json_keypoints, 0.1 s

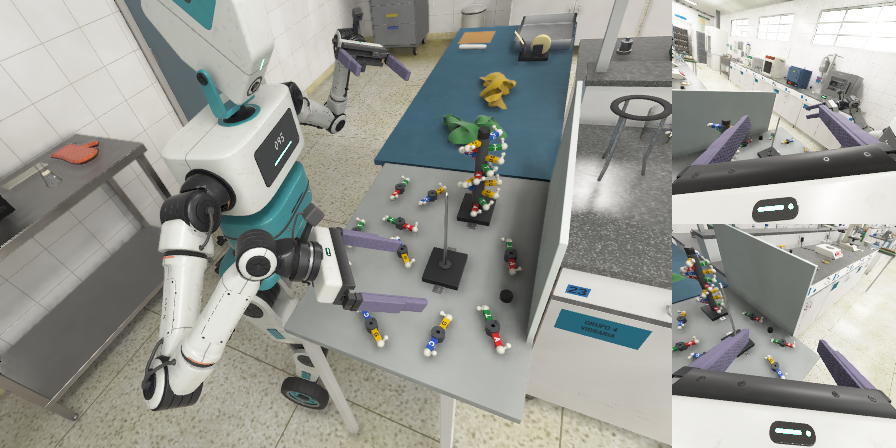R 476 -257 268, 75 39 -53, 47 -88 2, 128. L 349 238 417, 58 -81 -7, -73 -56 39, 128. Base. Camera 575 -639 780, -34 65 -68, 94 29 -20
{"right": {"points": [385.4, -303.5, 331.6, 441.0, -191.5, 266.5, 510.5, -322.2, 269.3]}, "left": {"points": [278.6, 335.1, 425.3, 294.3, 196.5, 446.0, 402.7, 279.3, 388.5]}, "base": [0.0, 0.0, 0.000]}

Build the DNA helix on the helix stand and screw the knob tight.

{"right": {"points": [422.3, -284.1, 299.5, 476.4, -176.5, 226.2, 540.8, -309.8, 227.5]}, "left": {"points": [278.8, 335.2, 425.2, 294.3, 196.6, 446.0, 402.8, 279.2, 388.5]}, "base": [-0.2, 0.0, 0.000]}
